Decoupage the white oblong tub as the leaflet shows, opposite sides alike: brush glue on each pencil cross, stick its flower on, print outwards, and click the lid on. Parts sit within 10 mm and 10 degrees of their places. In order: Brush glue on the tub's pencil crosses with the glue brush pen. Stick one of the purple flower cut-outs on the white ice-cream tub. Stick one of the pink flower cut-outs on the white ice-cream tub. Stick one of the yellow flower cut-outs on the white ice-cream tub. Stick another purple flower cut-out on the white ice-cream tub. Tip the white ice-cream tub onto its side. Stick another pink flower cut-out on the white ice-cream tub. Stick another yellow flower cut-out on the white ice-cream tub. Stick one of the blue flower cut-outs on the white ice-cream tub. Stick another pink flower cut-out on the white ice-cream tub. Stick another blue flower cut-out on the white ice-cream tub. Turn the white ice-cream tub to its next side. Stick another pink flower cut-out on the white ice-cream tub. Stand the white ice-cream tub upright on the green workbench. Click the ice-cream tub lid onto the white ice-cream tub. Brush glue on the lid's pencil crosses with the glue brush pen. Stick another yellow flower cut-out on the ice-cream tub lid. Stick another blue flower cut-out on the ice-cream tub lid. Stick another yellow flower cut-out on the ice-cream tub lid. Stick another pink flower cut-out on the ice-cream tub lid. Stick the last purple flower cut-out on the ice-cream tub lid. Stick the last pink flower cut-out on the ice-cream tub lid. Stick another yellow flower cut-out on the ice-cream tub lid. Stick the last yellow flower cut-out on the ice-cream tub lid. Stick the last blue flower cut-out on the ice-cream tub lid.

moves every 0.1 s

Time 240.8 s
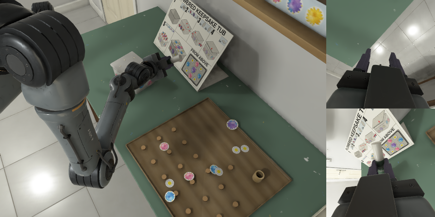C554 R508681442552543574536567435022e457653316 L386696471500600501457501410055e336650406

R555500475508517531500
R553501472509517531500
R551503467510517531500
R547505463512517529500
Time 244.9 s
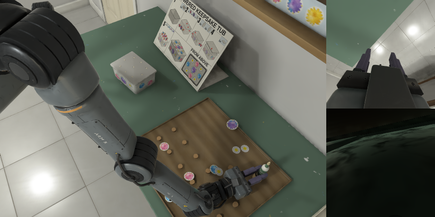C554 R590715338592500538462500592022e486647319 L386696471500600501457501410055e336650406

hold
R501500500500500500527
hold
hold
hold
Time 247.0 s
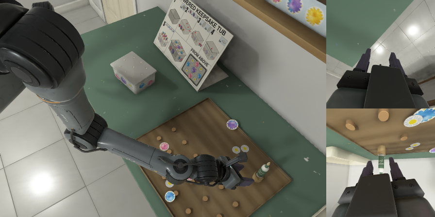C554 R572711333571569514464518592049e448653344 L386696471500600501457501410055e336650406

R490503500487504522500
R489502501491508522500
R487502503496513523500e520503481
R486503506502518523500e526503477
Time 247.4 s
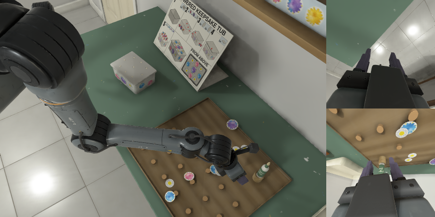C554 R567711333544590498470517594049e453654341 L386696471500600501457501410055e336650406

R486504507505521522500
R487505507505522522500
R487505508505523522500
R488505509506523522500e542493494
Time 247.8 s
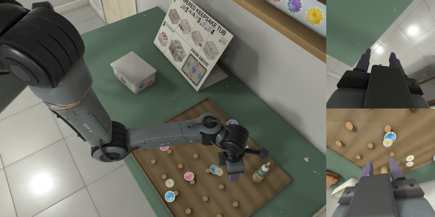C554 R561713337512599497499503600049e467653334 L386696471500600501457501410055e336650406

R489506509506522523500e544490500
R490505509506522522500e543487501
R490505508505522521500
R490511508504516516500
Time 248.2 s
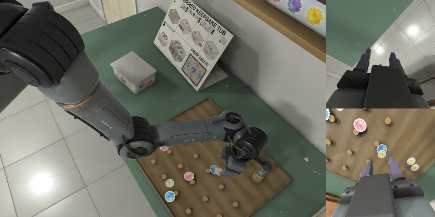C554 R556715342480598508533499594049e484649335 L386696471500600501457501410055e336650406

R489515508502510510500
R492511506501505505500e509496508
hold
hold
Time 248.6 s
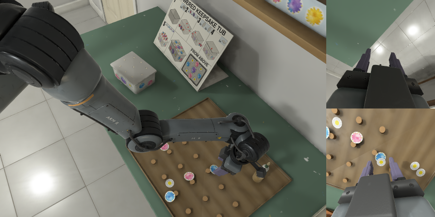C554 R553720345471595513542500591049e489647339 L386696471500600501457501410055e336650406

R500500499
hold
hold
R501497497497493498497
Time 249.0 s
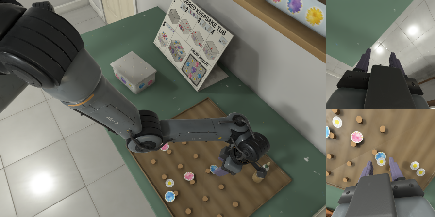C554 R553720344471595513542500591049e489647338 L386696471500600501457501410055e336650406

R500494496495486497500
R495499502496486498500
R492504508499489499500
R494504507500494500500
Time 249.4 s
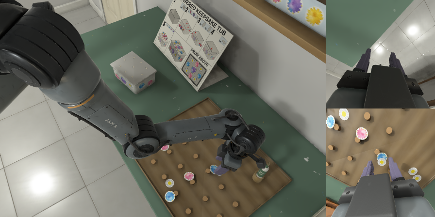C554 R551719345473596503523504597046e485648335 L386696471500600501457501410055e336650406

hold
R501500500
hold
hold
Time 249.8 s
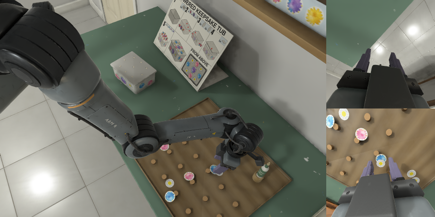C554 R551719346473596502522504597046e485648336 L386696471500600501457501410055e336650406

hold
hold
R501497499503481498500
R502495498506462497500
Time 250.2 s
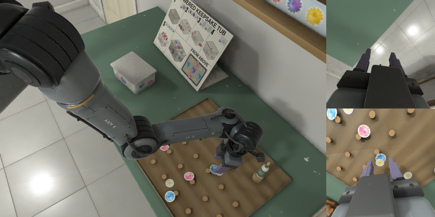C554 R551719346474597501510502599046e484649335 L386696471500600501457501410055e336650406

R502495498506457497500
R503495499507457496500
R503497500507457496500
R501499499507457496500
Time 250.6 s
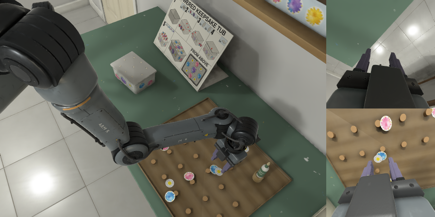C554 R552717345482598495439493579046e479651332 L386696471500600501457501410055e336650406

R501499499507457496500
R501500500507457496500
R500502500507457496500
R500504500506457496500
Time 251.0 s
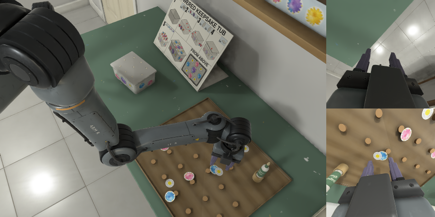C554 R552717345491600496403492522046e471653332 L386696471500600501457501410055e336650406

R499506501506457496500
R498507501507457496500
R498507501507458496500
R498507501507458497500
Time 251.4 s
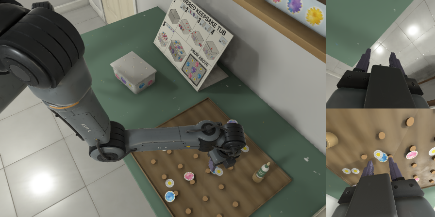C554 R552720345498600503410499456046e464654335 L386696471500600501457501410055e336650406

R498505501506458499500
R499501502505459502500
R500493501504462507500
R501488500502465512500
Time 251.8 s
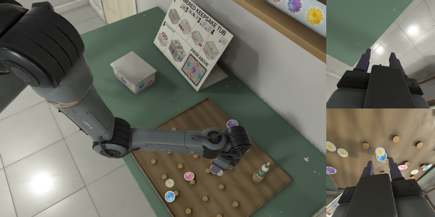C554 R551720346490599507446501416046e467653338 L386696471500600501457501410055e336650406

R501494499500471512500
R499502499500478510500
R497504499500488506500
hold
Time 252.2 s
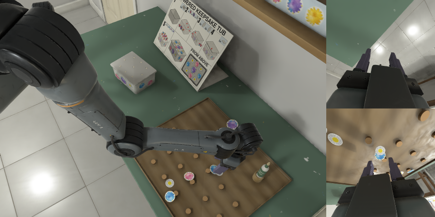C554 R551719346474597501479495402046e476651337 L386696471500600501457501410055e336650406

hold
R500500500500500500500
R500500500500500499503
R500500501499500492500
R499500501497500485500
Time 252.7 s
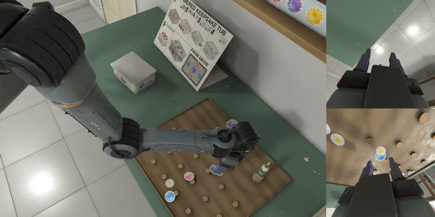C554 R551719346483598500478496402049e474652336 L387696471500600501457501410055e336650406

R497503499499500483500
R498504497501500485500
R500503498501500492500
hold
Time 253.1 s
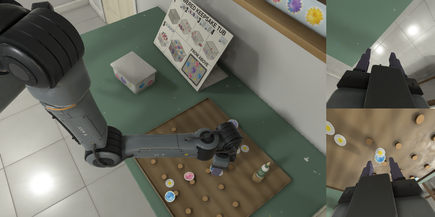C554 R550720345500600500478500402049e462654331 L386696471500600501457501410055e336650406

R501499501500500499500
hold
hold
R506507497498507501494
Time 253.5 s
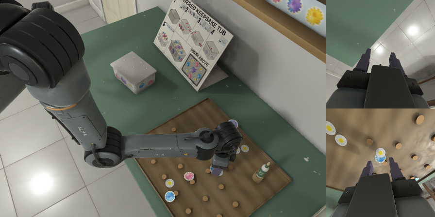C554 R550721345500600499476499403049e462654331 L386696471500600501457501410055e336650406

R512513495497515502500
R513514494496517502500
R510515496497514501500e519497494
R505515497498508500500
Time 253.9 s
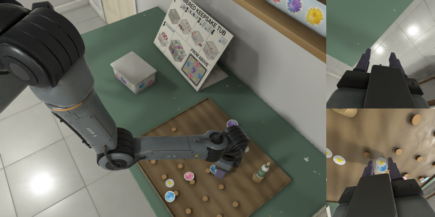C554 R555727343497600495457494410043e470653328 L386696471500600501457501410055e336650406

R501514497
R500509499
hold
R500502500
hold
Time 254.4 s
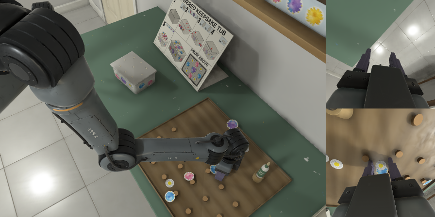C554 R555730342497600495455494411042e472653328 L386696471500600501457501410055e336650406

R500502500500500500486
hold
hold
hold
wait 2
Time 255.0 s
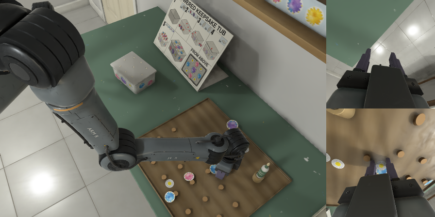C554 R556730343497600495455494411031e472653328 L386696471500600501457501410055e336650406

hold
hold
R499502498499501501497
hold
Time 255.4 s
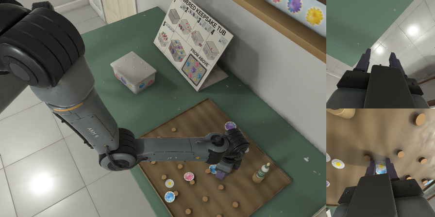C554 R556730343497600495455494411031e472653328 L386696471500600501457501410055e336650406

R499497499
R499487499
R496479508500498500500
R489476521500495500500
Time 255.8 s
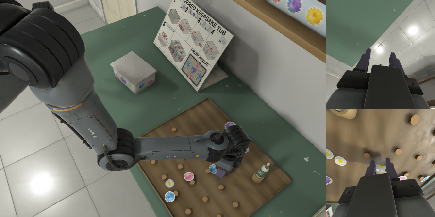C554 R555725344497600494455494411031e470653329 L386696471500600501457501410055e336650406

R479479534500493500500
R472486544501491500500
R469491549501489500500
R468492551501489501500
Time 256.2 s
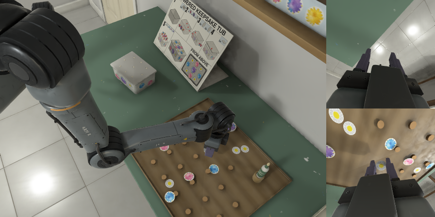C554 R544718362498600495468494405031e462654331 L386696471500600501457501410055e336650406

R467492551501489501500
R467492551501489500500
R467492551501489500500
R468492551501489500500
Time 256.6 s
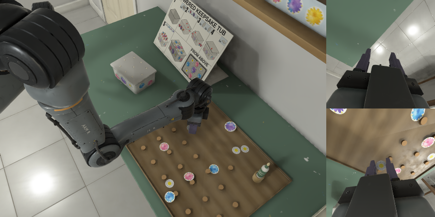C554 R529714385499600495485495401031e458654333 L386696471500600501457501410055e336650406

R469491551501489500500
R468491551501489501500
R467492551501489501500
R467492552501489500500
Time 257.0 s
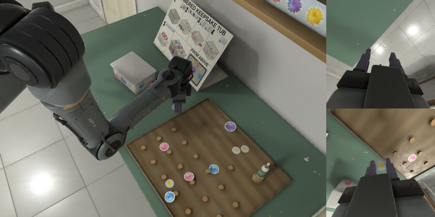C554 R514710408499600496502496400031e460654338 L386696471500600501457501410055e336650406

R468492551501489500500
R468491550501489501500
R468491551501489501500
R468492551501489500500
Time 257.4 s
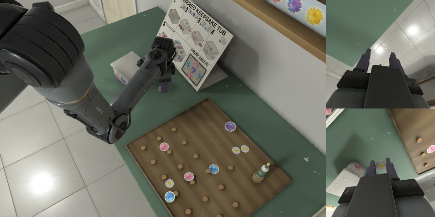C554 R500706431500600497519497402031e463652350 L386696471500600501457501410055e336650406

R468491551501489500500
R467491551501489501500
R467491551501489501500
R467491551502489500500
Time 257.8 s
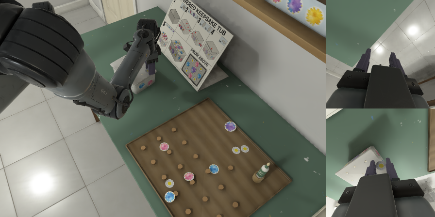C554 R485703454500600498536498407031e464646368 L386696471500600501457501410055e336650406

R468491551502489500500
R468492550501489500500
R472495545501491500500
R478502535501493500500
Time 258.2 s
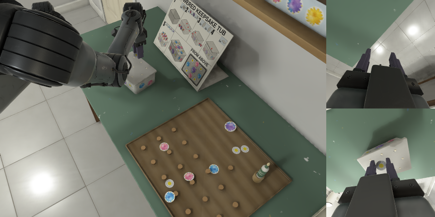C554 R471699476500600499550499413031e462633387 L386696471500600501457501410055e336650406

R486506521501495500500
hold
R500501500
hold
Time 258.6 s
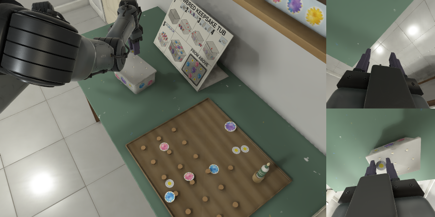C554 R468701481501600500554499416031e461627393 L386696471500600501457501410055e336650406

hold
R499512501
R498524501e503486512
R498523501e503484513
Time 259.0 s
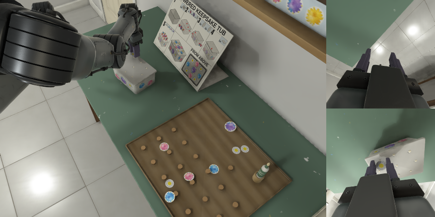C554 R467705481500600500554500416031e462624396 L386696471500600501457501410055e336650406

R500515501
R500508500
hold
hold
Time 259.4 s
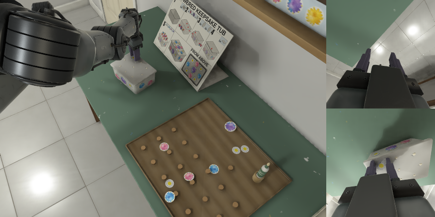C554 R467711482500600500554500416031e462621398 L386696471500600501457501410055e336650406

R500500500500500500517
R500500500
hold
hold
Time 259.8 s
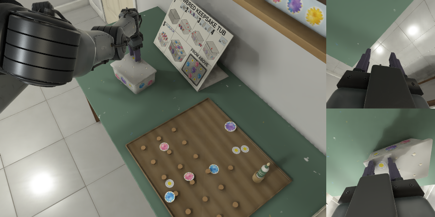C554 R467711482500600500554500416048e462621398 L386696471500600501457501410055e336650406

hold
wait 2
R500498500
R501497498
R504498487
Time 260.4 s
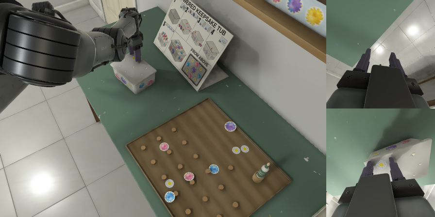C554 R467710482500600500554500416048e462622397 L386696471500600501457501410055e336650406

R508500475
R506504479
R502506493
R500503502
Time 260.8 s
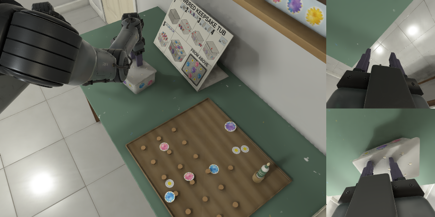C554 R470711474500600500554500416048e463632388 L386696470500600500457500410055e336650406

hold
R500498498
R501492497
R508485490500502500500
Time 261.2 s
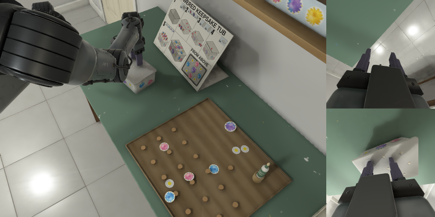C554 R470710474500600500554500416048e463633387 L386696471500600501457501410055e336650406

R517482479500504499500
R527490464500505498500
R534500454500506498500
R538505449500506498500
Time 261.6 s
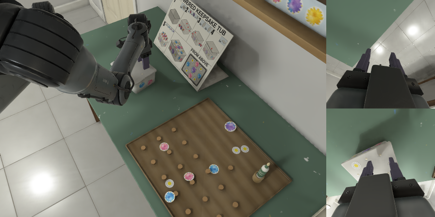C554 R481704460503600501547499412048e465644371 L386696471500600501457501410055e336650406

R539505449500506498500
R539505449500506498500
R538505449500506498500
R536505449500506498500
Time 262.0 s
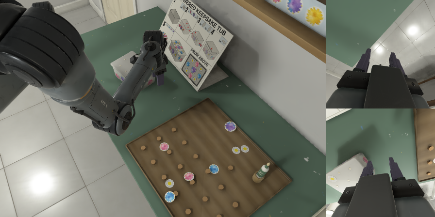C554 R498706437505600501539499408048e465651352 L386696471500600500457501410055e336650406

R536504448500505498500
R535504448499505499500
R534505448499505500500
R532505448499504501500
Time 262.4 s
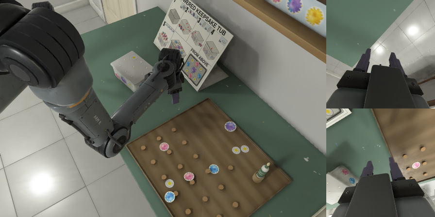C554 R514708414507600500532498405048e462654338 L386696471500600501457501410055e336650406

R531505447499503502500
R531505446499503503500e488501497
R530505446499503503500e492500502
R529505446499503503500
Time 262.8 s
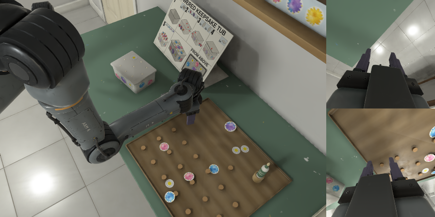C554 R526710392503600500528499404048e457654335 L386696471500600501457501410055e336650406

R529505445499503503500
R529505446499503503500
R530505446499503503500
R530505446499503503500
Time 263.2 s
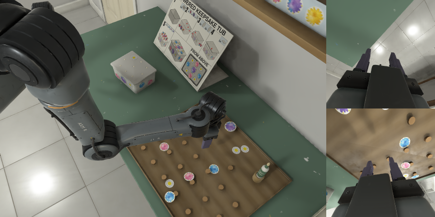C554 R540713365497600499523499403048e460654336 L386696471500600501457501410055e336650406

R528506448499503503500
R521512459500502502500
R514516473500501501500
R506512487
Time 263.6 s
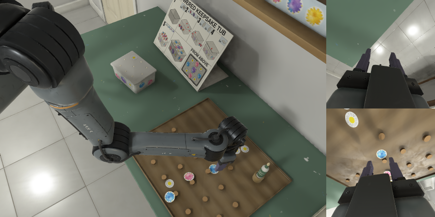C554 R549717348493600499520500402048e468653333 L386696471500600501457501410055e336650406

hold
hold
hold
R491510502499501499500
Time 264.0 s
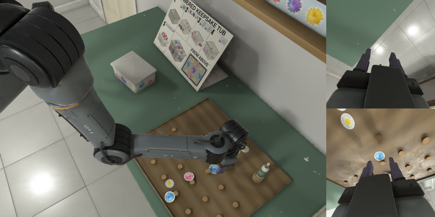C554 R550719346493600499520500402048e468653332 L386696471500600501457501410055e336650406

R484519504499501497500
R493520502501500496500
R509517500502499495500
R513514500
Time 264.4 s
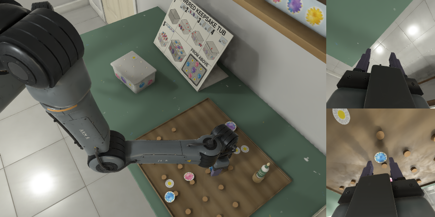C554 R547727347498600499519499402048e466654326 L386696471500600501457501410055e336650406

R505513500501500499500
R499508500
R498503500
hold
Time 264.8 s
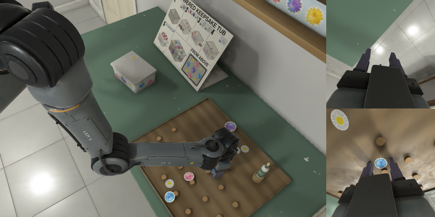C554 R550730347500600500519500402048e467653325 L386696471500600501457501410055e336650406

hold
R499502500500500500486
hold
hold
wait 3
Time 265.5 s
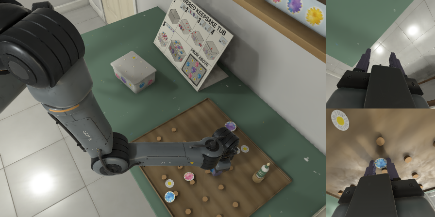C554 R550730347500600500519500402034e467653325 L386696471500600501457501410055e336650406

hold
hold
R499494500500500500514
R499484500
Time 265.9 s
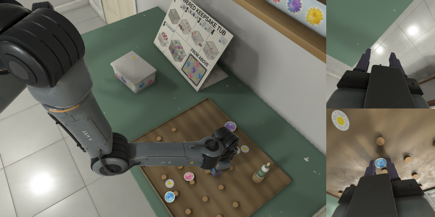C554 R550730346500600500519499402034e467653325 L386696471500600501457501410055e336650406

R500477501
R501477501
R500486500
hold
